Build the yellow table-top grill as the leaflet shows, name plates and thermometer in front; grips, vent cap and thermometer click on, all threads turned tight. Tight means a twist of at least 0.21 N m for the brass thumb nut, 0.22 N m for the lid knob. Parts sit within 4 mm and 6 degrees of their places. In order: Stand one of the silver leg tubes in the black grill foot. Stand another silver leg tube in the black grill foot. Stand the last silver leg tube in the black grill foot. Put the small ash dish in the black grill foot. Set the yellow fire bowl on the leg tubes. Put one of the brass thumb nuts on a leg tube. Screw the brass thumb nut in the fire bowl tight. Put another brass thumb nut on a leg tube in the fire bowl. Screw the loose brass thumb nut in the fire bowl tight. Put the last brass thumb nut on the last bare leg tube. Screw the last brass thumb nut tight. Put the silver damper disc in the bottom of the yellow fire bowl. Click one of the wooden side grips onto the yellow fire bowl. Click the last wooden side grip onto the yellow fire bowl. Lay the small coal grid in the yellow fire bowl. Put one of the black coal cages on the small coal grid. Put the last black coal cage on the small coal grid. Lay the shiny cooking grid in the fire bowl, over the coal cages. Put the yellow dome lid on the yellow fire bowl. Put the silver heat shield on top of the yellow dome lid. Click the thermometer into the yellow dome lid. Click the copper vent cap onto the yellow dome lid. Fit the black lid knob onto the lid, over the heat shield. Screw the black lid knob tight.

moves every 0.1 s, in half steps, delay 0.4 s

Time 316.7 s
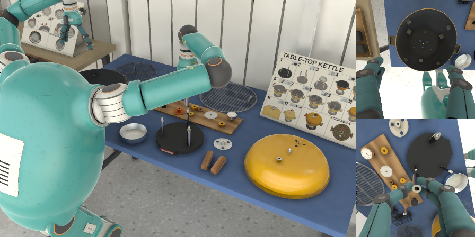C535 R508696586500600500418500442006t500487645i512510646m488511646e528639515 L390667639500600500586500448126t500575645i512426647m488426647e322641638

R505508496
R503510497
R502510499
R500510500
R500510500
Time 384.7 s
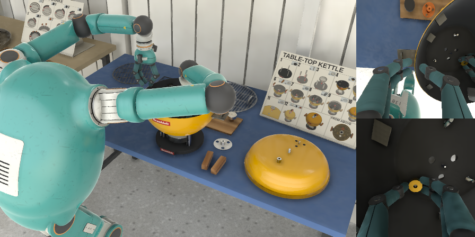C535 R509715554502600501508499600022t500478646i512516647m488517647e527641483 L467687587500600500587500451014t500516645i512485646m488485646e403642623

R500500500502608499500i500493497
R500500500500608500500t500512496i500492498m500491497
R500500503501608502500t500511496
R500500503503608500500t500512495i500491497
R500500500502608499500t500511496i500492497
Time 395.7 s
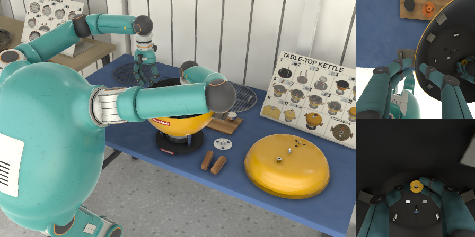C535 R510716554501600500416501446017t500482644i512515646m488517646e527641483 L467686587500600500587500451014t500516645i512485646m488485646e403642623

hold
Rt500515494i500488495m500487495
R500498500t500504499i500497499m500497499
Rt500499500i500501500m500501500
Rt500498500i500502500m500502500
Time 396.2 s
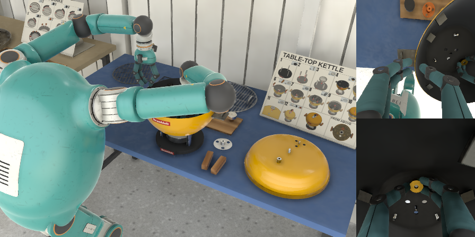C535 R510716554501600500417501445017t500482644i512515646m488516646e527641483 L467687587500600500587500451014t500516645i512485646m488485646e403642623

R500494500t500497500i500503500m500503500
R500478500t500495500i500507500m500506500
R501460504500498500500t500486500i500517500m500516500
R503448516501490502500i500515500m500514500
R504440533504478505500t500491500i500510500m500509500
R509436560506458508500
R515436582509444511500i500501500
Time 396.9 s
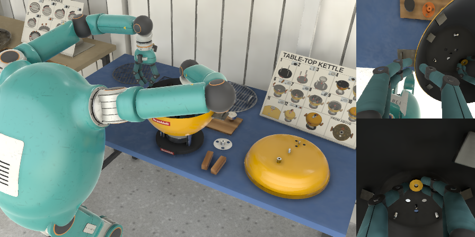C535 R510713554502600500416501445026t500478645i512520646m488521646e526640483 L467687587500600500587500451014t500516645i512485646m488485646e403642623

R515436592510438512500
R516438596509434513500e509504587
R516442596507432515500e502500601
R516448599505432515500e495506612
R518464601505434515500
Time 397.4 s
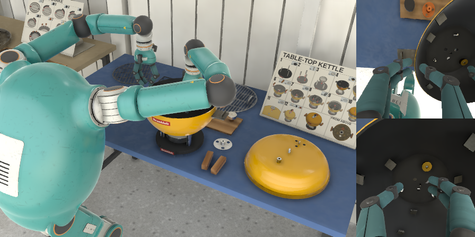C535 R512697566496600504436500424052t500465645i512534646m488534646e528640491 L467687587500600500587500451014t500516645i512485646m488485646e403642623

R516476599503436516500
R513490583500444513500e464500618
R510498567499454508500e457484597
R511502559500460506500e450482593
R512508558500462506500
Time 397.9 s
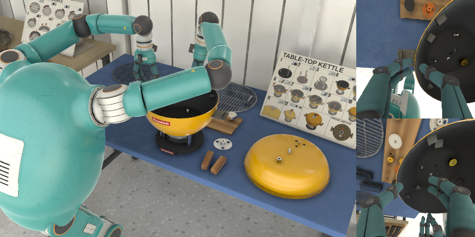C535 R516682593479598501493500400052t500465645i512534646m488534646e527642520 L467686587500600500587500451014t500516645i512485646m488485646e403642623

R510544552500466506500
R508582543498472504500
R506606526498484501500
R504612507500496500500
R503616500
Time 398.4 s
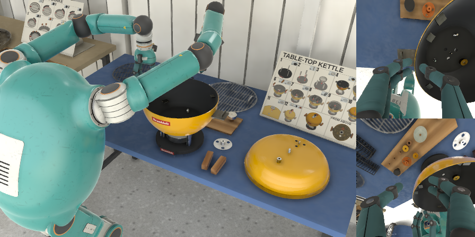C535 R519681612471595488537500407052t500465645i512534646m488534646e514640549 L467686587500600500587500451014t500516645i512485646m488485646e403642623

R500612497
R493602482
R487584466
R486558462
R490534469
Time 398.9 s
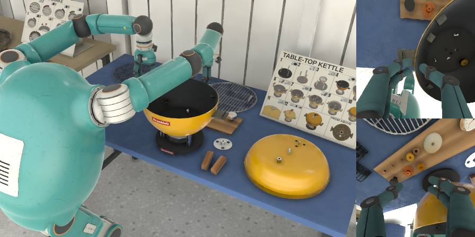C535 R520709617470594483549500413052t500465645i512534646m488534646e509655559 L467687587500600500587500451014t500516645i512485646m488485646e403642623

R493516482
R498504494
hold
hold
hold
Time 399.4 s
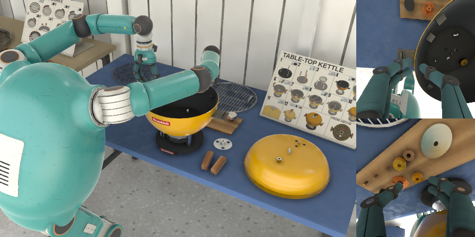C535 R517728611471594483549500413052t500465645i512534646m488534646e517663548 L467686587500600500587500451014t500516645i512485646m488485646e403642623

R495518497t500504500i500496500m500496500
R490536495i500495500m500495500
R491542492t500504500i500495500m500495500
R490534495t500504500i500495500m500495500
R495518497t500504500i500495500m500495500
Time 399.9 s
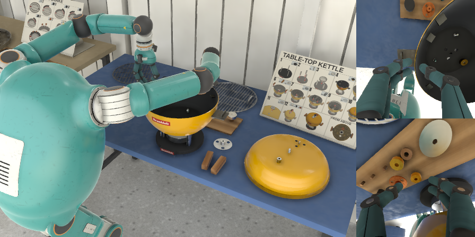C535 R517729610470594483549500413052t500465645i512534646m488534646e518664547 L467687587500600500587500451014t500516645i512485646m488485646e403642623

Rt500504500i500495500m500495500
Rt500504500i500495500m500495500
Rt500504500i500495500m500495500
Rt500504500i500495500m500495500
Rt500504500i500495500m500495500
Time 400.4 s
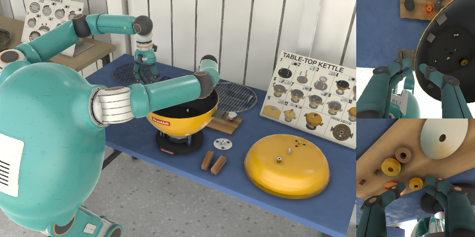C535 R514737608470594483549500413040t500471645i512527646m488527647e518668546 L467687587500600500587500451014t500516645i512485646m488485646e403642623

Rt500504500i500495500m500495500
Rt500504500i500495500m500495500
Rt500504500i500495500m500499500
Rt500499500i500495500
Rt500501500i500499500m500498500
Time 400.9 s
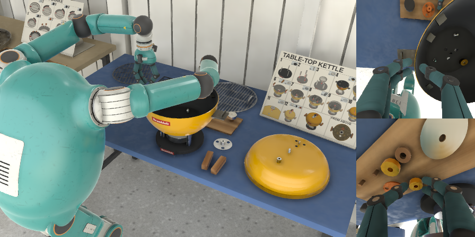C535 R514737608470594483549500413026t500477645i512520646m488520647e518668546 L467687587500600500587500451014t500516645i512485646m488485646e403642623

R499502498t500506498i500497498m500494498
Rt500511496i500495497m500491497
Rt500510497i500494498
hold
hold
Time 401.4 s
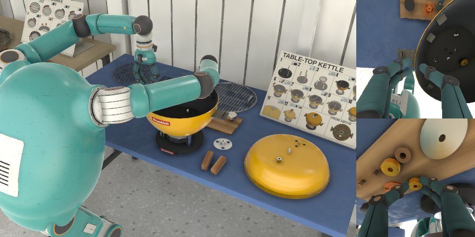C535 R514737608470594483549500413022t500478646i512515647m488518647e518668546 L467687587500600500587500451014t500516645i512485646m488485646e403642623

R502484509t500509497i500494498 L484486509
R506468519 L463474518
R512456539i500492497 L435476535e442478539
R519450553 L411486547e412472551
R514426544500496500500 L398490553e401484553
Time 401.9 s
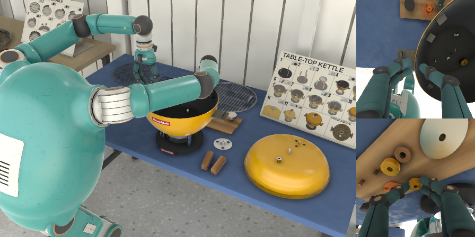C535 R514737608470594483549500413019t500480645i512515646m488517647e518668546 L467687587500600500587500451014t500516645i512485646m488485646e403642623

R507398523500490500500m500494498 L396492554e397498549
R504388505499488498500 L397496551e392504542
R500378497500486500500 L397492551
R499376493500480500500 L396492554501500502500
R497382490500472500500 L396494554
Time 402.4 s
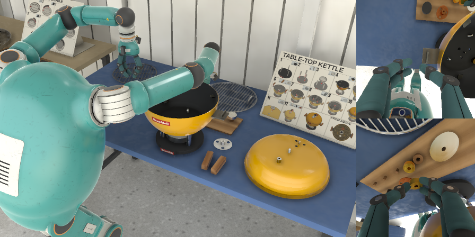C535 R518724618470594483550500413016t500482645i512515646m488515646e510662558 L448681597501600500587499451014t500516645i512485646m488485646e384637634

R492402478500444500500t500509497m500493498e483436504 L396494554
R489428465499414498500t500507498m500494499e495432485 L396496554
R489456457499398498500m500494498e508426467 L398498553e431502493
R489478454498394501500e514426454 L398500553e376498469
R491496452498392501500t500509497i500492497m500493497e520438446 L396504554
